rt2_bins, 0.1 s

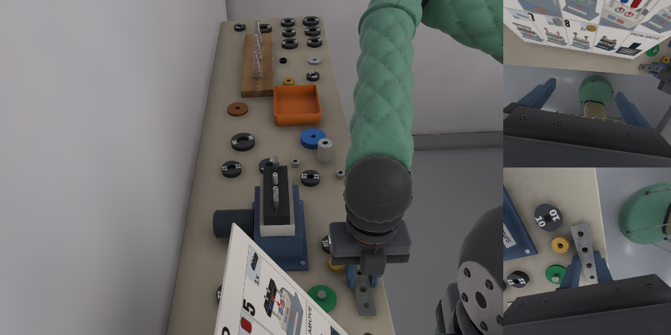R 602 -9 15, 0 0 -100, -99 -16 0, 26. L 553 264 233, 0 0 -100, 0 -100 0, 110. Camera 666 402 633, 18 -72 -67, -98 -17 -8

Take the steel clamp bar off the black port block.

0 128 128 128 128 128 128 159 128 128 128 128 128 128 0
